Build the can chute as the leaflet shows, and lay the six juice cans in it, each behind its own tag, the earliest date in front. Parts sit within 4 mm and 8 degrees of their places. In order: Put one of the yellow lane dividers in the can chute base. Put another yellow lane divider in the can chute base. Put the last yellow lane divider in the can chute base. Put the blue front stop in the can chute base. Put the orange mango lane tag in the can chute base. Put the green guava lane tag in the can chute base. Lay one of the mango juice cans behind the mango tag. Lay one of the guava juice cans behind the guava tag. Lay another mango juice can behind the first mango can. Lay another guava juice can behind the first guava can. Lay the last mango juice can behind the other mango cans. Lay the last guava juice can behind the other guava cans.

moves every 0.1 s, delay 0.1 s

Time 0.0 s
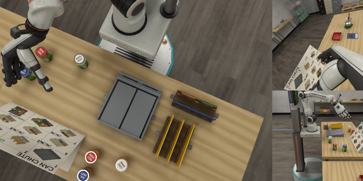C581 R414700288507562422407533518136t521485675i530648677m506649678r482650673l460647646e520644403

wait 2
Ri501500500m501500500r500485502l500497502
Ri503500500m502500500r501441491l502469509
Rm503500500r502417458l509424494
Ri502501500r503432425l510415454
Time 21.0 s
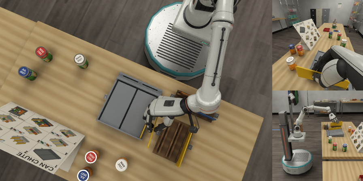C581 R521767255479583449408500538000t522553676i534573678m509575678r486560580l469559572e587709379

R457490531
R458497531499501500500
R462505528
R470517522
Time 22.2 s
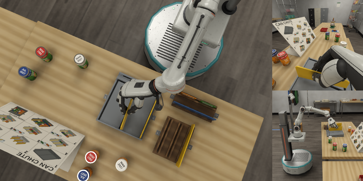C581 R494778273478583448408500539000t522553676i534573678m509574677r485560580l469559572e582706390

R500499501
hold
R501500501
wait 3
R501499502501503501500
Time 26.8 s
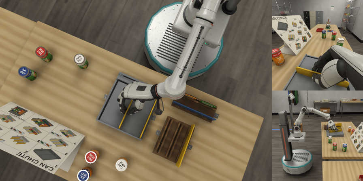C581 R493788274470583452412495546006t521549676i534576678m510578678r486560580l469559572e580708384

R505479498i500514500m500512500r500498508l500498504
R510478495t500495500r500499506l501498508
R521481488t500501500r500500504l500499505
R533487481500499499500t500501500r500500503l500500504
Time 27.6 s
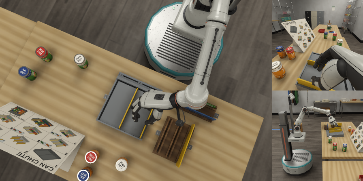C581 R514777261472583452411496545028t521542676i534591678m510591678r486557591l469556583e585709381

R543503474499498499500
R542503475499498499500
R542503475499498498500l501500500
R543503474499498498500
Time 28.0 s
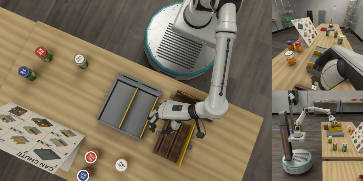C581 R533779249474583451410497543028t521542676i534591678m510591678r486557594l469555585e590712373

R543503474500498499500
R543504474500498499500
R542504475499498499500
R538503477499498499500
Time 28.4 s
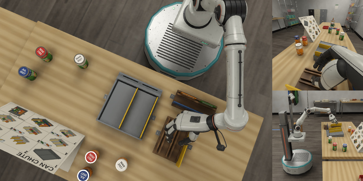C581 R552781237476583451409498541028t521542676i534591678m510591678r486557594l470555584e596719364

R527501484
R517500490
R507500496499499499500
R502499499
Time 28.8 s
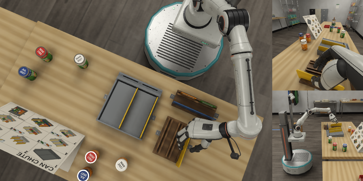C581 R563782231477583450409499541028t521542676i534591678m510591678r486557594l470555584e600725357

hold
hold
hold
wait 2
R499498502
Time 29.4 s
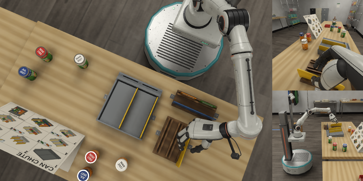C581 R563782230478583449408500540028t521542676i534591678m510591678r486557594l470555584e600725357

hold
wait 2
R499503500t500504500i500494500m499495500
R499508499
R498515499500499500500i500494499m500495500
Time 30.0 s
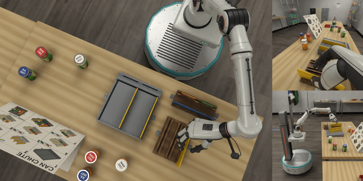C581 R563782230478583449408500540026t521542676i534590678m509590678r486557594l470555584e600725357

R497518498t500503500i500494499m500495500
R497516498t500503500i500495500m500495500
R498510500t500503500m500495500
R499504501499500500500t500503500i500496500m500495500
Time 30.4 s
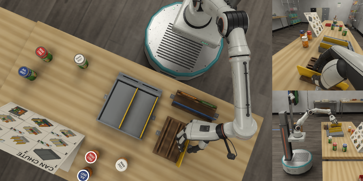C581 R562789229478583449408499539014t521547676i534582678m509582678r486557594l470555584e600727355

Rt500503500i500495500m500495500
Rt500504500i500495500m500495500
Rt500504500i500495500m500496500
Rt500504500m500499500
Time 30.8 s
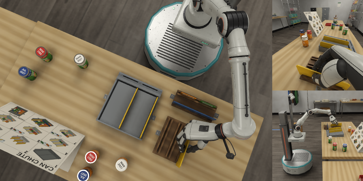C581 R562791229478583449408500539004t522551676i534576678m509576678r486557594l470555584e600727355

R500498501t500505498i499498498m500497498r500500499l500500499
R500497501t501511496i498495497m499494496r500500496l500500497
R499493501t502516494i498493497m499492496l501500496
R499484502r500500496l501501496
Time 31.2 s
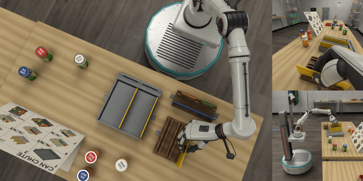C581 R562791229478583449408500539001t521552676i533575677m509575678r486557592l470555583e600727355

R497474503r500500496l501501496
R491464507i498492497m500492496r500500496
R482461512r500501496l500501497
R472464517r500501496l500501497
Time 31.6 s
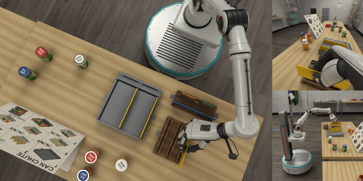C581 R561781230478583449408500539000t522554676i534575678m509575678r486557587l470556578e599725357

R464470522
R459478526r499501496l500501497
R457484527
R456489527
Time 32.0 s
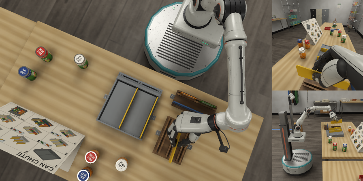C581 R546768239478583449408500539000t522554676i533575678m510575678r486558582l470558575e594717366

R455492528r500502498l500501499
R455494529
R456496528
R455498528500501501500
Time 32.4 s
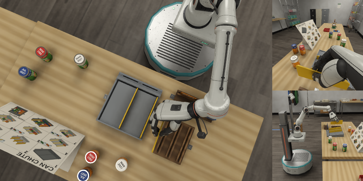C581 R527765250479583449408500539000t522554676i533575678m510575678r486560580l469559573e588711377

R455500529
R455500529
R455501529
R455502528
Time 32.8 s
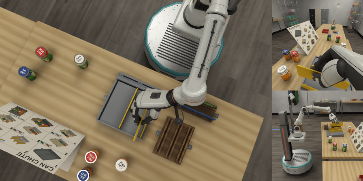C581 R507765262478583449408500539000t522554676i533575678m510575678r486560580l469559572e584707384

R455504528
R456506528
R457508527
R458512526
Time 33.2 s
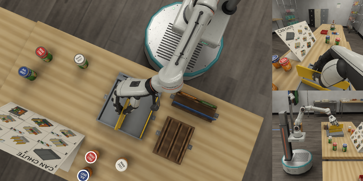C581 R487767273479583449408500539000t522554676i533575678m510575678r486560580l469559572e580706389

R462516524
R474517518
R486515510
R495510504
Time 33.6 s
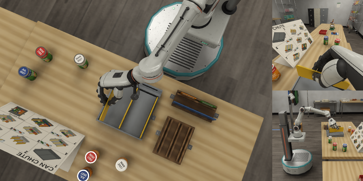C581 R471774283479583449408501539000t522554676i533575678m510575678r486560580l469559572e575706391

R497508503
R499503502
hold
R501499500
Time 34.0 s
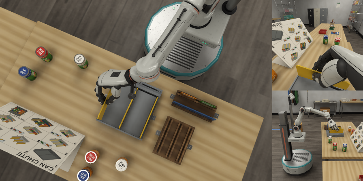C581 R469778284478583449408500539000t522554676i533575678m510575678r486560580l469559572e574707391

hold
hold
hold
R501499501
R502499501
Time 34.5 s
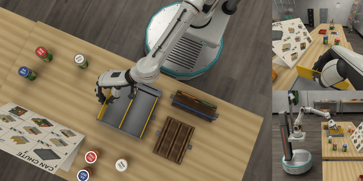C581 R469778284478583449408500539000t522554676i533575678m510575678r486560580l469559572e574707390

hold
hold
hold
R500500501501501502500
R500500502503504504500
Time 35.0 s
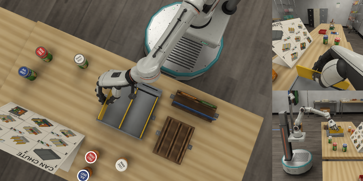C581 R469778284478583449408500540000t522554676i533575678m510575678r486560580l469559572e575707390

R501501502503504505500
R500502501
R499504501
R498504501
